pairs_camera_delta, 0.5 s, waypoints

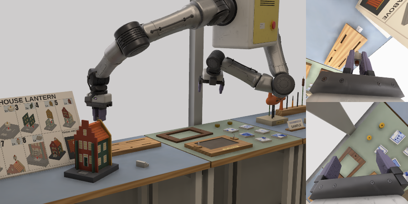R 283 -65 2227, -7 77 63, 100 8 1, 94. L -223 66 1877, 0 98 19, -87 -9 47, 17. Base. Camera 582, 0 -98 -19

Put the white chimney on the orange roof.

R: position x=+0 y=+0 z=+0 | L: position x=+1 y=-56 z=-179 rotation rx=+0.0 ry=-0.5 rz=-0.2 grip=-17 | base forward=+0 left=+0 turn_left=+0.0
